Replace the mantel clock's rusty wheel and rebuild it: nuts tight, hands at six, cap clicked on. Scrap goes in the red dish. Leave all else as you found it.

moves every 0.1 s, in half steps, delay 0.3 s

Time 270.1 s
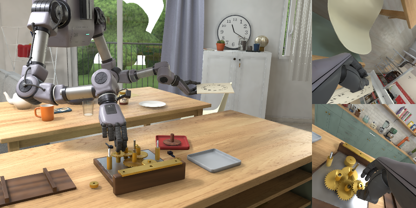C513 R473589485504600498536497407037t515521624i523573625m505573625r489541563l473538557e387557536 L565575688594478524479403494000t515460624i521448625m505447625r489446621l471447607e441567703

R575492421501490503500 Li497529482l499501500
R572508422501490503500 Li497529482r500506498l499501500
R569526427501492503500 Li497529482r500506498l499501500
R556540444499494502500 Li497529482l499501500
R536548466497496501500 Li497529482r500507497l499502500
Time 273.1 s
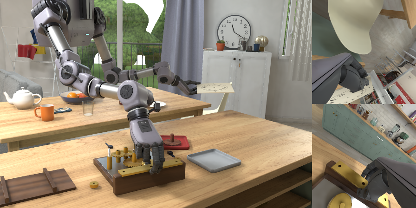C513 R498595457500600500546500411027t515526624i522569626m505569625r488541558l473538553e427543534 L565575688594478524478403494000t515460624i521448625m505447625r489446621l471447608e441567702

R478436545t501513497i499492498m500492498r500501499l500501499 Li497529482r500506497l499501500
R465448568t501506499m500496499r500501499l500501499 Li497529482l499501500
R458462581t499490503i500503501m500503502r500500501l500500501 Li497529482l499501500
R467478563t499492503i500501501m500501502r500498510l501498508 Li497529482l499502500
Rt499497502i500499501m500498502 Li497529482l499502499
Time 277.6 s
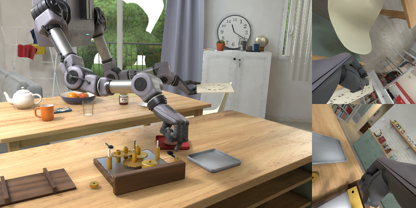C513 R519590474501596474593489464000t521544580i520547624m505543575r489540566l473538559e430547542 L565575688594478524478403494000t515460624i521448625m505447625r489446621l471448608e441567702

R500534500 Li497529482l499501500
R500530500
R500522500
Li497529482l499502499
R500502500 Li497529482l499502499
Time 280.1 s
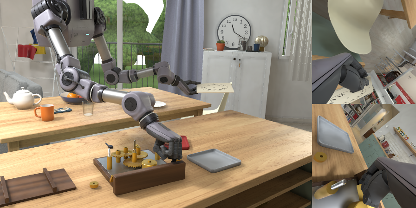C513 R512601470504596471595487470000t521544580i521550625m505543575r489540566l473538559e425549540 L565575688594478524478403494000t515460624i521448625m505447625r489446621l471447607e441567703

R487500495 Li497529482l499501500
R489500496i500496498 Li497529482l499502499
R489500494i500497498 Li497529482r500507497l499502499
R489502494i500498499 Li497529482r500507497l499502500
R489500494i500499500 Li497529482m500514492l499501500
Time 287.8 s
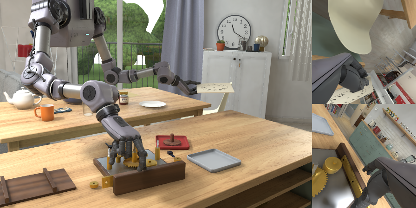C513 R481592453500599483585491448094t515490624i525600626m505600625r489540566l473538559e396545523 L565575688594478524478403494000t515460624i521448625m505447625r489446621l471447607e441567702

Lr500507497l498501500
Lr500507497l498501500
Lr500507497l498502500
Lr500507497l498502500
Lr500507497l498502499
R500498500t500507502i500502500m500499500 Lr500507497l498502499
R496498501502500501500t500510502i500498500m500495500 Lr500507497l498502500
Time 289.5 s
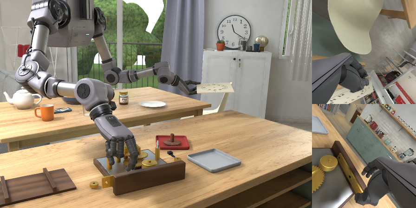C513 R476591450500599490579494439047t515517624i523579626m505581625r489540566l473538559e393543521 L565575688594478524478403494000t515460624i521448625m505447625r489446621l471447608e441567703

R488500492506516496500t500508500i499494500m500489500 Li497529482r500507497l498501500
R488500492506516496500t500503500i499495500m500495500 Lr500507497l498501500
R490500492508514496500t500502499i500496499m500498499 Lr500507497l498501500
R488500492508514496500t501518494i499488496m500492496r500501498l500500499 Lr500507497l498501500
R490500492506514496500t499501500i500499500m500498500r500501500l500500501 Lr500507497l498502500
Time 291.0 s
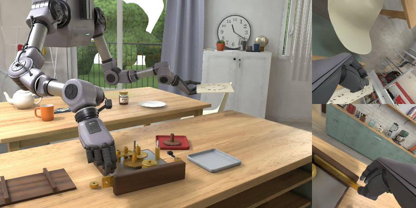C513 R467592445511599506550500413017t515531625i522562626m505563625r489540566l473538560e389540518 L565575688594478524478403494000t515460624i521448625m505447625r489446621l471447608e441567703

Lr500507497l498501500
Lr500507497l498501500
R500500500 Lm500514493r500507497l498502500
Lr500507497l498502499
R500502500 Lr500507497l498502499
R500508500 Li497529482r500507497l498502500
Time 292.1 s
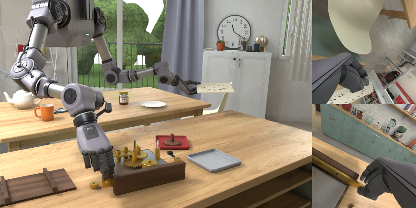C513 R467596445512599507546501411017t515531625i522562626m505563625r489540566l473538560e390541519 L565575688594478524478403494000t515460624i521448625m505447625r489446621l471447608e441567702

R500514500 Li497529482m500514492r500507497l498501500
Li497529482r500507497l498502499
Li497529482r500507497l498502499
Li497529482r500507497l498501500
Rt500503500i500498500m500499500 Li497529482r500507497l498500500
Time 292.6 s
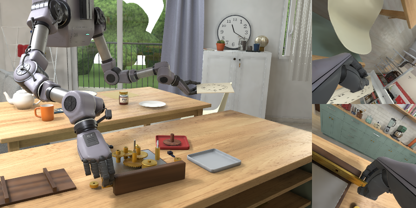C513 R467600444512599506546500411017t515531625i522562626m505563625r489540566l473538560e392543521 L565575688594478524478403494000t515460624i521448625m505447625r489446621l471447608e441567702

R500500500t500506500i499494500m500495500 Li497529482r500507497l498501500
R500500500500498500500t500506500 Lr500507497l498501500
Rt500506500i499494500m500495500 Lr500507497l498501500
R500500500500500500500t500506500i499494500m500495500 Lr500507497l498501500
R500500500t500506499i500499499m500495500 Lr500507497l498501500
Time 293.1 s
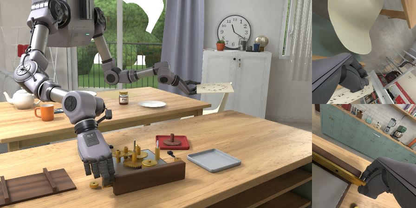C513 R467600444512599506546500411008t515535625i521558626m505559625r489540566l473538560e392543521 L565575688594478524478403494000t515460624i521448625m505447625r489446621l471447608e441567702

Rt500503499i500498499m500499500 Lr500507497l498502500
R494500498t501510497i499494498m500497498r500500499l500500499 Lr500507497l498502500
R489500494t502517494i499489497m500494496r500500497l500500497 Lr500507497l498502499
R483500490t502523491i499487495m500491495 Lr500507497l498502499
R477500487t502522491r500500497l500500497 Lr500507497l498501500
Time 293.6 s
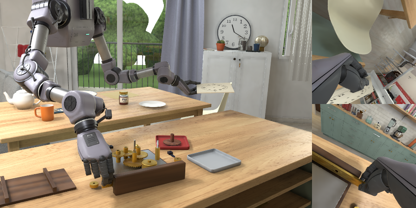C513 R467600444512599506546500411002t515538625i521556626m505556626r489540566l473538560e391543521 L565575688594478524478403494000t515460624i521448625m505447625r489446621l471447608e441567703

R475500487i499487495m500491496r500500497l500500498 Li497529482r500507497l498500500
R477500487l500500498 Lr500507497l498501500
R477498487r500500497l500500498 Lr500507497l498501500
R476500489 Lr500507497l498501500
R478500490r500501497l500501498 Lr500507497l498502500
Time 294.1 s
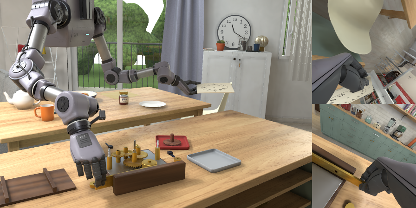C513 R462600442512599506546500411001t515539625i521555626m505555625r489540561l473538556e387541519 L565575688594478524478403494000t515460624i521448625m505447625r489446621l471447608e441567703

R484500492 Lr500507497l498502500
R491498495 Lr500507497l498502499
Rt503522491m500490495r500501498l500501498 Lr500507497l498502499
Lr500507497l498502500
Li497529482r500507497l498501500
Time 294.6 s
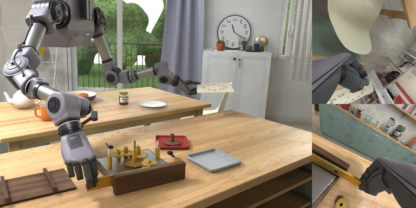C513 R457600439512599506546500411001t515539625i521555626m505555625r488541558l473538553e384539517 L565575688594478524478403494000t515460624i521448625m505447625r489446621l471447608e441567703

Lr500507497l498501500
Lr500507497l498502499
Rt502512496i499493497m500495497 Lr500507497l498501500
Rt500501500i500499500m500499500 Lr500507497l498501500
Rt500499500i500501500m500501500 Lr500507497l498501500
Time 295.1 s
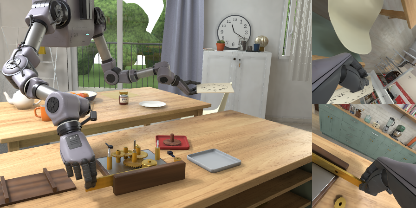C513 R457600439512599506546500411001t514539625i521555626m505555625r488542556l472539551e384538517 L565575688594478524478403494000t515460624i521448625m505447625r489446621l471447608e441567702

Lr500507497l498502499
R504500501t500500499i500501500m500501500 Lr500507497l498502499
R511500506i500501500m500501500 Lr500507497l498501500
R520502509t500496500i500504500m500504500 Lr500507497l498500500
R527502514t501492499i501508499m500507499r500499504l500499504 Lr500507497l498501500
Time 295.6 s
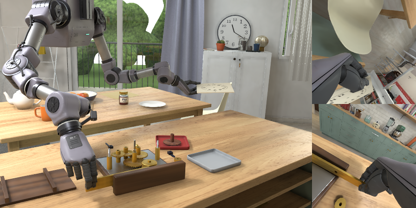C513 R457600439512599506546500411005t514537625i521556626m505557626r488542556l472539551e384539517 L565575688594478524478403494000t515460624i521448625m505447625r489446621l471447607e441567702

R531502515t501494500i501506499m500506500r500498506l500498505 Ll498501500
R528500516m500503500r500498508l500498505 Ll498501500
R529502515m500499500l500499504 Ll498501500
R523500513t500501500m500499500r500500504l500500503 Ll498502500
R517500510t500501500 Ll498502500
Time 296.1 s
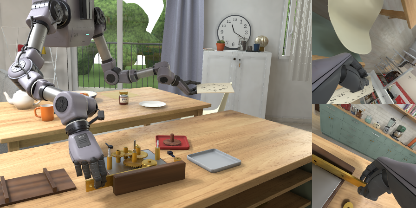C513 R464600443512599506546500411018t515530624i522563625m505564625r489540562l473537556e389541519 L565575688594478524478403494000t515460624i521448625m505447625r489446621l471447608e441567702

R509500505 Ll498502500
Rl500500501 Ll498502499
Ll498502499
Ll498502499
Rt500503500i500497500m500497500 Li497529482l498501500
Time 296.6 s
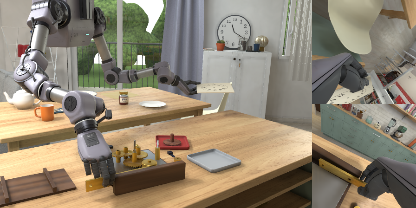C513 R467600445512599506546500411017t515531625i522563625m505563625r489540566l473537559e392543521 L565575688594478524478403494000t515460624i521448625m505447625r489446621l471447608e441567702

Rt500505500i500495500m500495500 Ll498500500
Rt500505500m500495500 Li497529482l498501500
Rt500505500i500495500m500495500 Ll498501500
Rt500505500i500495500m500495500 Ll498501500
Rt500500499i500495500m500495500 Ll498501500
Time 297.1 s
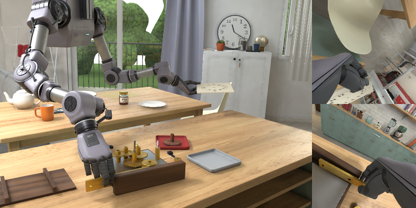C513 R467600445512599506546500411009t515535625i522559625m505558625r489540566l473537560e392543521 L565575688594478524478403494000t515460624i521448625m505447625r489446621l471447608e441567702

Rt500499500i499494500m500500499 Ll498502500
Rt501509497i500497499m500496498 Ll498502500
Rt503527489i499490495m500490494r500500498l500500498 Ll498502499
Rt505540479i499483491m500482490r500500497 Ll498502499
R500496500t506542476i498479489m500479488l500500497 Ll498501500
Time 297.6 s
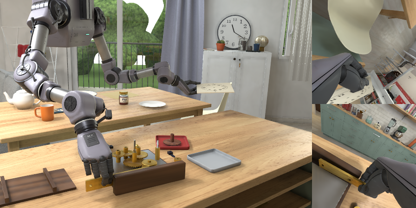C513 R467600445512599506546500411003t515536625i521553626m505555625r489540566l473537560e392543521 L565575688594478524478403494000t515460624i521448625m505447625r489446621l471447608e441567702

R500490500m500479487r500500497 Li497529482l498500500
R498482499r500500497l500500498 Ll498501500
R497474497l500500498 Ll498501500
R495470496r500500497l500500498 Ll498501500
R498470499503500499500 Lm500514493l498502500
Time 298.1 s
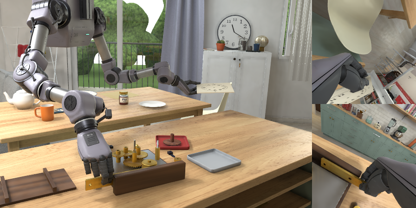C513 R467599445512599506546500411000t514540624i521554625m505554625r489540561l473537556e390542520 L565575688594478524478403494000t515460624i521448625m505447625r489446621l471447608e441567703

R497478501t507540476r500501497l500501498 Ll498502499
R500488500 Ll498502499
Li497529482l498501500
Ri498478488r500501499l500501498 Li497529482l498500500
Li497529482l498501500
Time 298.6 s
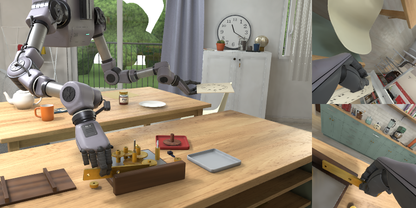C513 R466593445512599507546500411000t514540624i521554625m505554625r488541557l473538553e387540518 L565575688594478524478403494000t515460624i521448625m505447625r489446621l471447607e441567703

Li497529482l498502500
Li497529482l498501500
R499496497r500501499l500501499 Li497529482l498502500
Li497529482m500514492l498502499
Li497529482l498502499
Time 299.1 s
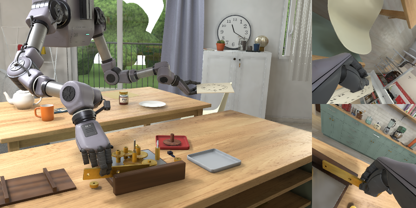C513 R466593445512599507546500411000t514540624i521554625m505554625r488542556l472539551e387540518 L565575688594478524478403494000t515460624i521448625m505447625r489446621l471447608e441567702

Li497529482l498501500
R503498499 Li497529482l498500500
R501498498 Ll498501500
R494494500 Ll498501500
R483488505503502499500 Ll498501500
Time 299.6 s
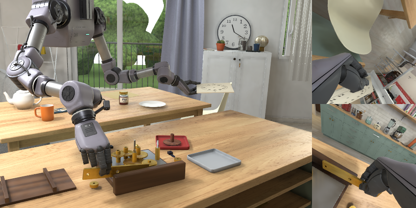C513 R466593445512599507546500411000t514540624i521554625m505554625r488543556l472540550e387539518 L565575688594478524478403494000t515460624i521448625m505447625r489446621l471447608e441567702

R474484508506504500500 Ll498501500
R466486511512506502500 Ll498502500
R464488513514508503500 Ll498502500
R461490514516508503500 Ll498502499
R461494514518508504500t508539476 Ll498502499
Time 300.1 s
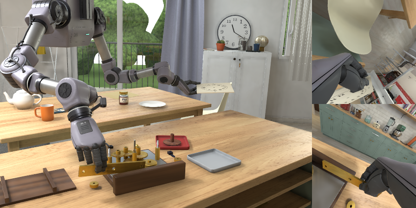C513 R461591446512599510544504410000t514540624i521555625m505554625r488543556l472540550e380535515 L565575688594478524479403494000t515460624i521448625m505447625r489446621l471447608e441567703

R462496512518510502500 Ll498502500
R462500510518510502500 Ll498501500
R462502510518510502500 Ll498501500
R462504512518510502500 Ll498502499
R462508512518510502500t505538477i498475487m500482489 Ll498501500
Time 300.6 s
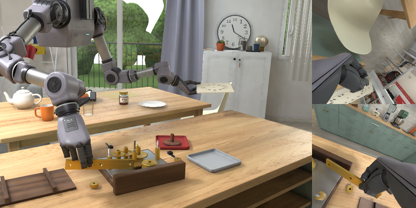C513 R451590450510597524536519409000t517540624i521556626m505553624r488543556l472540550e371524510 L565575688594478524478403494000t515460624i521448625m505447625r489446621l471447608e441567703

R462512512516508502500 Ll498501500
R464516511515508501500 Ll498501500
R471516509511506500500 Ll498502499
R479514505 Ll498502499
R490508503503500499500 Ll498501500
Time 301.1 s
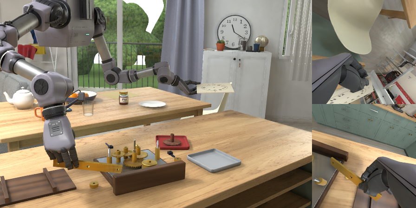C513 R441593454511592537528533410000t517540624i521556626m505552624r488543556l472540550e366513506 L565575688594478524478403494000t515460624i521448625m505447625r489446621l471447608e441567703

Ll498500500
R500500500 Ll498501500
Rt504538478m500483490 Ll498501500
Ll498501500
R501498498500500500500 Ll498501500
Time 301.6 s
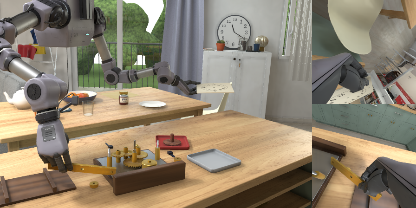C513 R438595455512591539527535410000t517540624i521556626m505552624r488543556l472540550e365511506 L565575688594478524478403494000t515460624i521448625m505447625r489446621l471447608e441567703

R503502499 Li497529483l498502500
R503506499 Ll498502500
R502510501 Ll498502500
R500510500 Li497529482l498502499
R501510498 Li497529482l498502499
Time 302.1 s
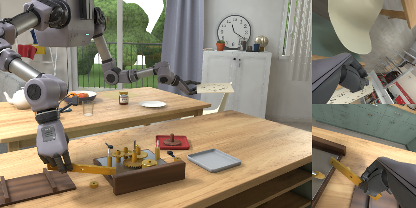C513 R438596455511591539527535410000t517540624i521556626m505552624r488543556l472540550e365513506 L565575688594478524478403494000t515460624i521448625m505447625r489446621l471447608e441567702

R501510498 Li497529482l498502500
R502510501t503538478m500482489 Li497529482l498501500
R500508500 Li497529482l498501500
R501506498 Ll498502499
Ll498502500
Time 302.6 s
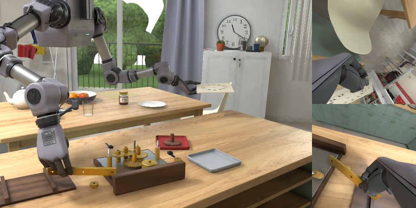C513 R438599455511591539527535410000t516540624i521556626m505553624r488543556l472540550e365517508 L565575688594478524478403494000t515460624i521448625m505447625r489446621l471447608e441567702

Ll498501500
Li497529482l498501500
Ll498502499
Ll498502499
R500500500 Ll498501500
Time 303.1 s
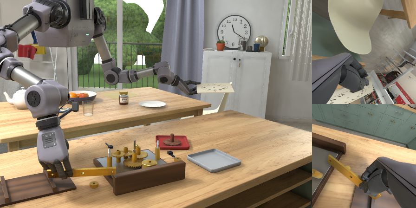C513 R438600455512591539527535410000t515540624i521555625m505553625r488543556l472540550e366519509 L565575688594478524478403494000t515460624i521448625m505447625r489446621l471447608e441567702

Li497529482l498501500
Ll498501500
R500500500 Lm500514493l498502500
Ll498501500
Ll498502499
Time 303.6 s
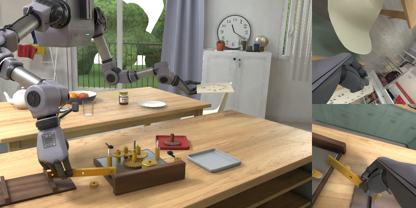C513 R438600455512591539527535410000t515540624i521555625m505553625r488543556l472540550e366519509 L565575688594478524478403494000t515460624i521448625m505447625r489446621l471447608e441567702

R502500501 Li497529482l498502499
Li497529482l498502500
R502502501t502522491i499486494m500489494 Li497529482l498501500
Rt500502499i500499499m500499499 Li497529482l498501500
Rt500499500i500501500m500501500 Li497529482l498502499
R500500500 Li497529482l498502500
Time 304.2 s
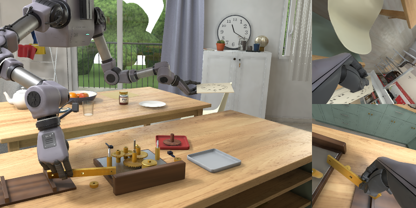C513 R438600455512591539527535410000t515540624i521555625m505553625r488543556l472540550e366520509 L565575688594478524478403494000t515460624i521448625m505447625r489446621l471447608e441567702

Ri500501500m500501500 Li497529482l498501500
Rt500500499 Li497529482l498501500
Rt500496499i500504499m500504499 Li497529482l498502499
R500502500497500501500t500491500i501507499m500509499r500498504l500499504 Li497529482l498502499
R502502501495502502500t500489501i501511499m500512500r500499505l500499505 Li497529482m500514492l498501500
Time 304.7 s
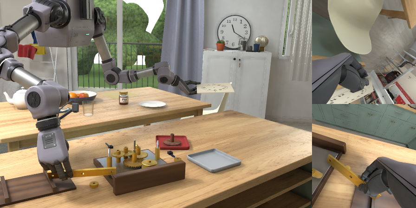C513 R438601455512591539527535410004t516538624i521559626m505556625r488543556l472540550e366520509 L565575688594478524478403494000t515460624i521448625m505447625r489446621l471447608e441567702

R502502501492502504500t500489501i501513499m500511501r500499505l500499505 Li497529482l498501500
R502504501490502503500t499489500i501511500m500510500r500499506l500499504 Li497529482l498501500
R501506498488504504500t499489500i501508501m500509500l500499504 Li497529483l498501500
R503506499486504504500i500503501r500499504 Ll498501500
R502506501483506505500t500496500 Ll498501500
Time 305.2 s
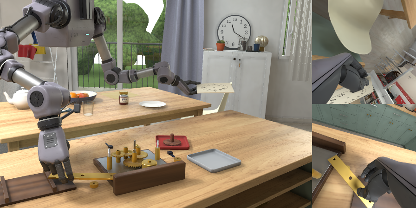C513 R438601455510593535525531408033t515524624i523574624m505571625r489541562l473539556e365521510 L565575688594478524478403494000t515460624i521448625m505447625r489446621l471447608e441567702

R502508501481506506500 Li497529482l498502499
R502508501481506506500m500501500 Li497529482l498502499
R504508499481504506500 Li497529482l498501500
R503508499483504507500 Li497529482l498500500
R503510499483504507500 Ll498501500
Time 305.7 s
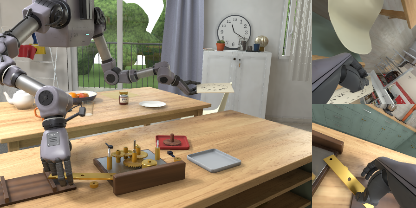C513 R439603454507598520520518404045t515517624i523577625m505577625r489540566l473538559e364527513 L565575688594478524478403494000t515460624i521448625m505447625r489446621l471447607e441567702

R502512501483506507500 Ll498501500
R502510501485506505500t500503500 Ll498501500
R502508501488504504500t500504500 Ll498501500
R501506498490502505500 Li497529483l498502500
R500508500492502504500 Ll498502500
